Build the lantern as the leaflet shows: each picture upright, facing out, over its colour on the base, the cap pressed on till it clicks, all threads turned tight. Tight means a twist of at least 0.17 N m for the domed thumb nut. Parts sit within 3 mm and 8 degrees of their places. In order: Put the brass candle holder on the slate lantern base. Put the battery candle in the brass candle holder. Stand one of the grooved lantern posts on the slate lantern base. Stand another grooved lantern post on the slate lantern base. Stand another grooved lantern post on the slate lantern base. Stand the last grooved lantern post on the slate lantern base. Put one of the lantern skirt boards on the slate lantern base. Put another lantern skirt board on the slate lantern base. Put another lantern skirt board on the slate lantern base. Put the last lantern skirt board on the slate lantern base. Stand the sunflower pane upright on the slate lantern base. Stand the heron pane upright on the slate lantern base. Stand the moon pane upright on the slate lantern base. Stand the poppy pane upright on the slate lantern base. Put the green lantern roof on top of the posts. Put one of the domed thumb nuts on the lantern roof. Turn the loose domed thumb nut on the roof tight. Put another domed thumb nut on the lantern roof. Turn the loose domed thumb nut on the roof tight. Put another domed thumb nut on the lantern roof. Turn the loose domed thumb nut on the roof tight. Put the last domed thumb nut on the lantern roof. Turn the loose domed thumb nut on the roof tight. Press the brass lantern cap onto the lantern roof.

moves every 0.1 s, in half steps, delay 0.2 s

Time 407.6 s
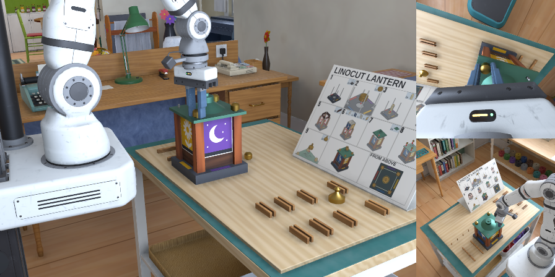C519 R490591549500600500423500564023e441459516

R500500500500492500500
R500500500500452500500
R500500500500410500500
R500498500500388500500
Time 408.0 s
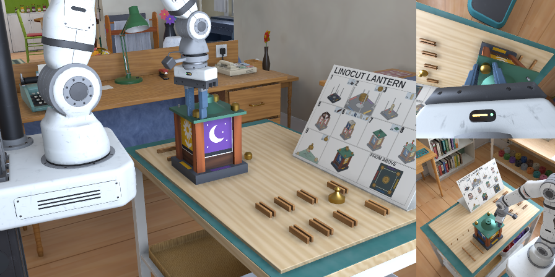C519 R490591549500600500422500563031e441459516

R499498498500384500500
R500500500500382500500
R500500500500382500500
R500500500500382500500
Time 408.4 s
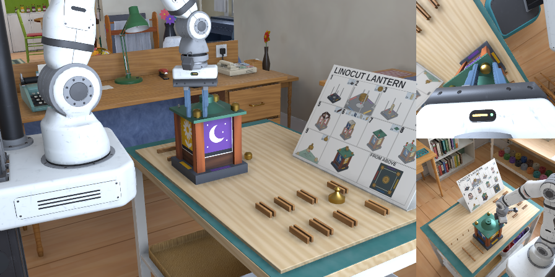C519 R490591549500600500400500496031e441459516

R500500500500382500500
R500500500500382500500
R500500500500382500500
R500500500500382500500
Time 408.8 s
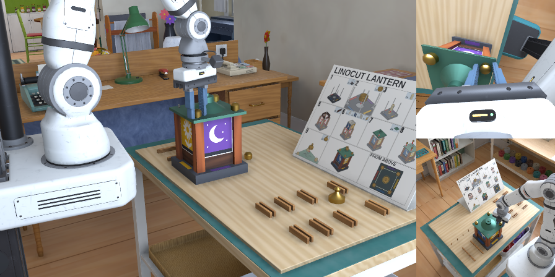C519 R490591549500600500436500423031e441459516

R500498500500382500500
R500498500498382501500
R500500500498382501500
R498500501500382500500
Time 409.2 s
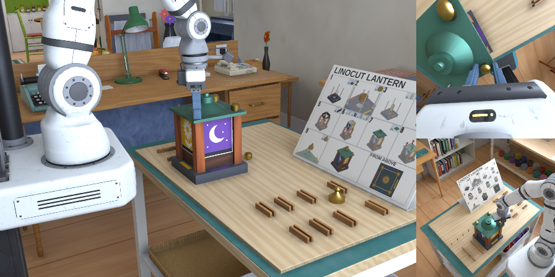C519 R490591549500600500515500401031e441459516

R500500500501382502500
R499500498500382500500
R500500500500382500500
R500500500500382500500
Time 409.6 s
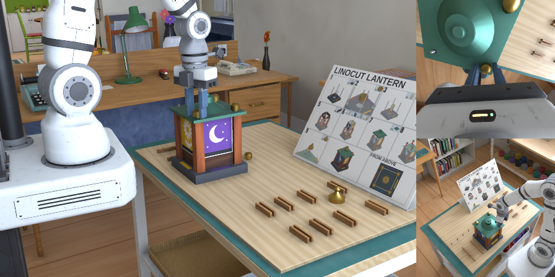C519 R489591549499600499584500446031e441459516

R500500500500382500500
R500500500500382500500
R500500500500390500482
R500498500500430500500
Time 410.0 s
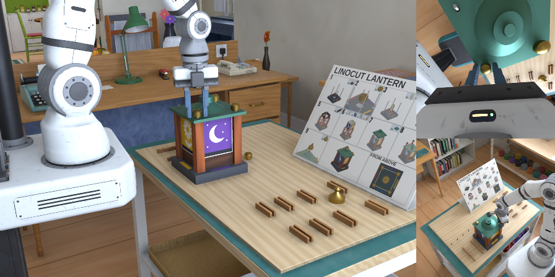C519 R490591549500600499596501527031e441459516

R500500500500472500500
hold
R499500498500508500500
R499500498500546500500
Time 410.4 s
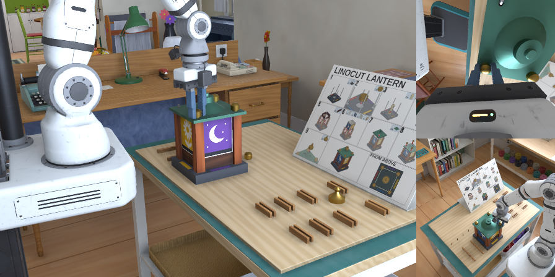C519 R490591549500600499570501571024e441459516

R499500498500586500500
R499500498500608500500
R499500498500612500500
R499500498500614500500
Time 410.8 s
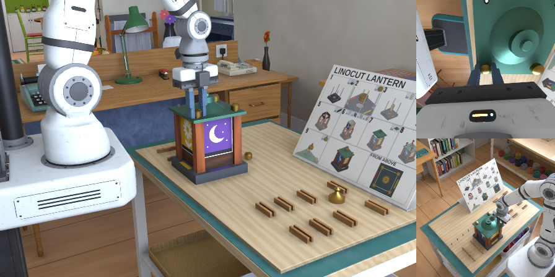C519 R490591549500600499588501547023e441459516

R499500498500614500500
R499500498500614500500
R499500498500614500500
R499500498500614500500
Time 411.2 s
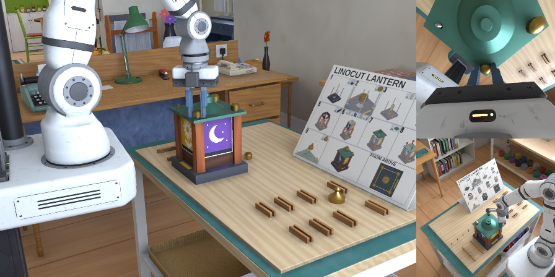C519 R490591549499600500592500461023e442459516

R499500498500614500500
R499500498500614500500
R499500498500614500500
R499500498498614501500
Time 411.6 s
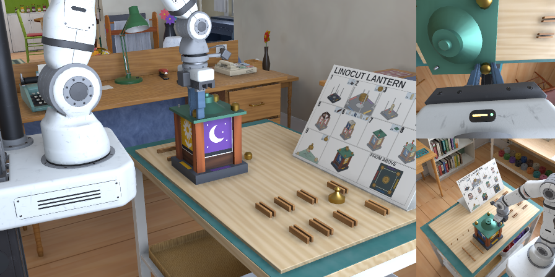C519 R490591549499600500544500410023e442459516

R498500499498614501500
R498500499500614500500
R498500499500614500500
R499500498498614501500
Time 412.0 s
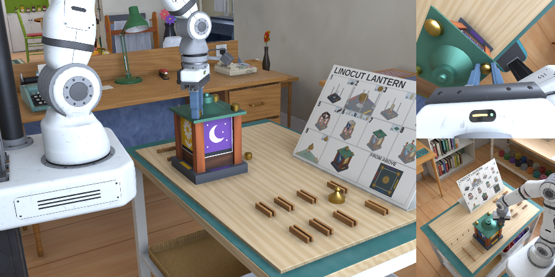C519 R490591549499600500465500406023e442459516

R499500498498606501500
R499500498500568500500
R500500500500528500500
hold
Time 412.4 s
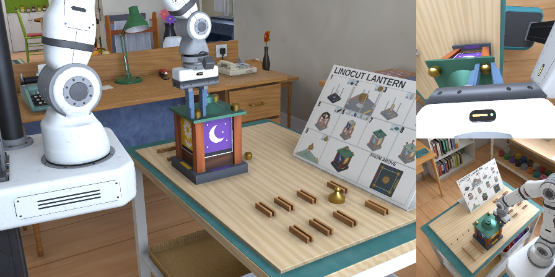C519 R490591549500600500409499459023e442459516

hold
R500500500500516500500
R500500500500528500500
R500500500500524500500
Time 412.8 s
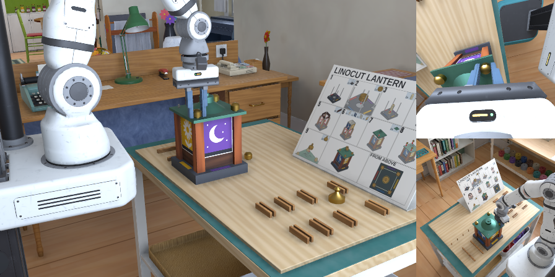C519 R490591549500600500405499470023e442459516

hold
hold
R499500498500502500510
R499500498500502500509
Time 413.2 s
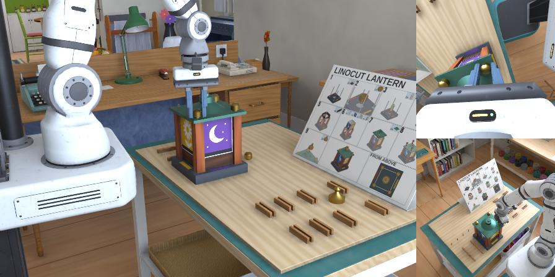C519 R490591549500600500402499482024e442459516

hold
hold
hold
hold
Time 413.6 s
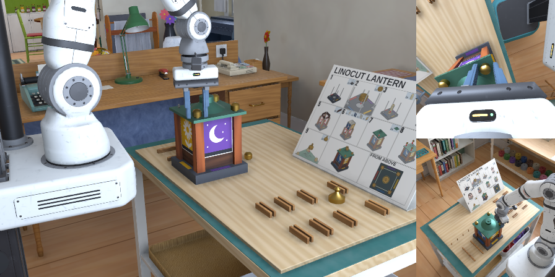C519 R489591548499600500401499483033e442459516

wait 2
R498478501
R501452502500496500500
R504430505500478500500
R511426511500456500508
R517446518500440500500
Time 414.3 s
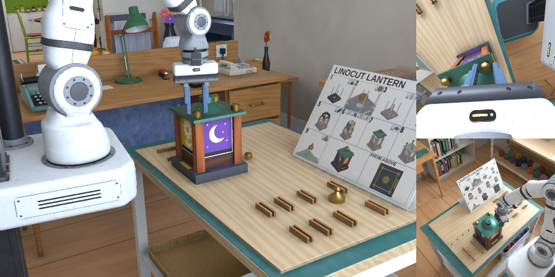C519 R490586549500600500402500482033e438459514

R520474519500430500500
R520494519498424501500
R520500519500424500500
R518500520500424500500
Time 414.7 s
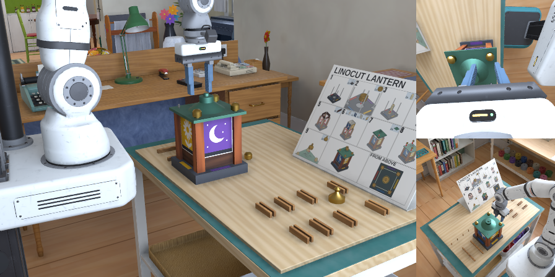C519 R493575552500600500416500446041e433458511

R520500519500426500500
R520500519500424500500
R520502519501424502500
R517500518500424500500
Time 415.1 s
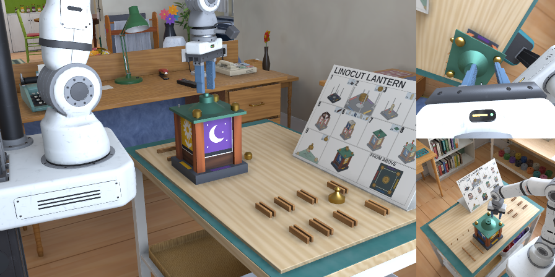C519 R497575556500600499456499410041e437459514

R517500518500426500500
R520500519500426500500
R520500519500424500500
R520500519500424500500
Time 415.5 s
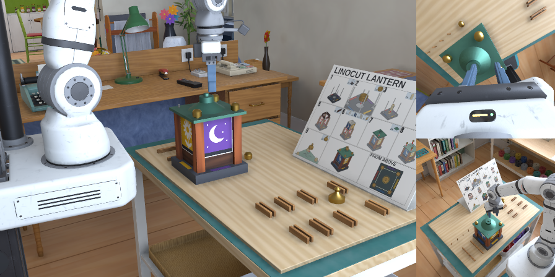C519 R501576560499600499515499401041e442460518

R518500520500424500500
R520502519500424500500
R520502519500424500500
R520500519500424500500
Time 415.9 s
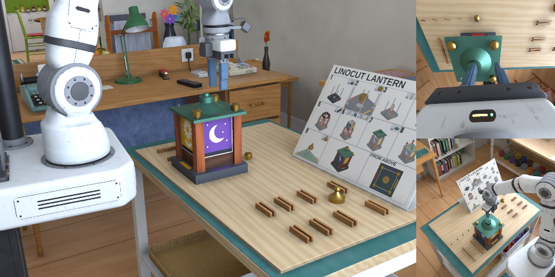C519 R505576564499600499559500419041e445461520

R518500520500424500500
R520500519502426499500
R520500519502426499500
R519500518500424500500
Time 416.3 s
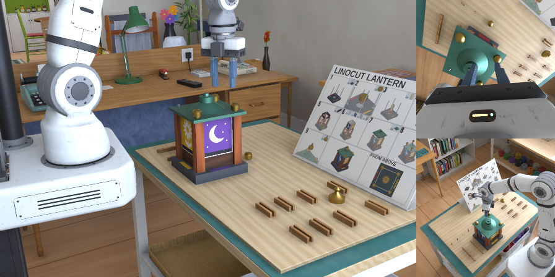C519 R509576568500600499592500461041e449462523

R518500520500424500500
R518502520500424500500
R520500519500424500500
R519500518500424500500
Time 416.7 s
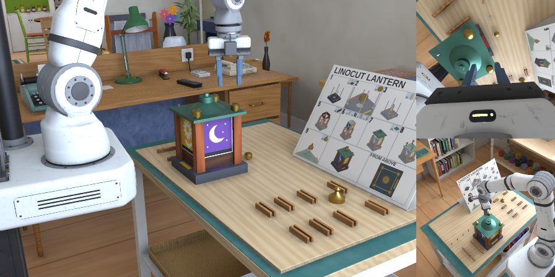C519 R513576573500600499598501521041e453464527

R520500519500426500500
R520502519500426500500
R518502520500424500500
R518500520500424500500
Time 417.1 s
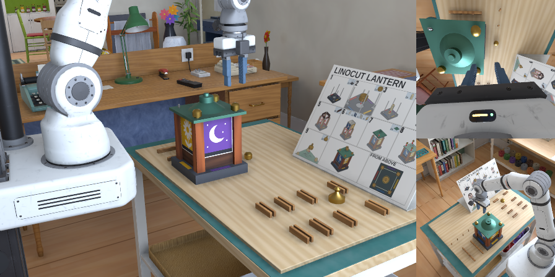C519 R517576576499600499577501563041e456466529

R518500520502424499500
R520502519502424499500
R520504519500424500500
R520518519500424500500
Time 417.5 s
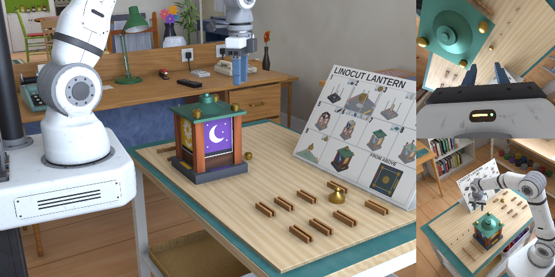C519 R521577580500600499534501594041e459468532

R517538518500428500500
R514580513500448500500
R508616508500472500500
R503636503500488500500
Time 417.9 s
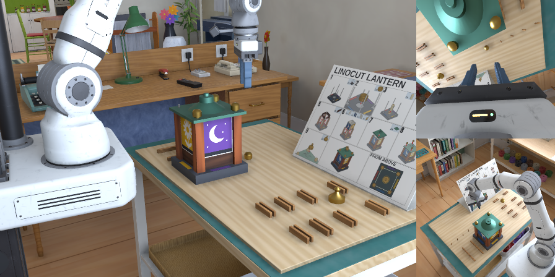C519 R525581584499600499481501598041e464471536

R500636500
R499628498
R499618498
R500590500
